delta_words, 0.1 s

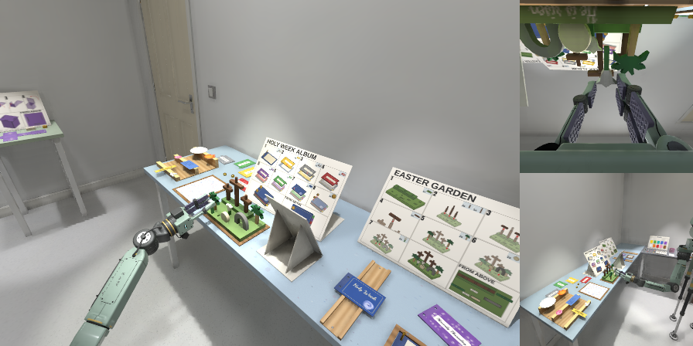R -187 538 779, 71 -21 67, -68 0 73, 32. Base. Camera 1439, 1 46 89, 100 -2 0

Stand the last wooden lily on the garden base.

R right 16 down 12 away 13 tipright 1 close 32
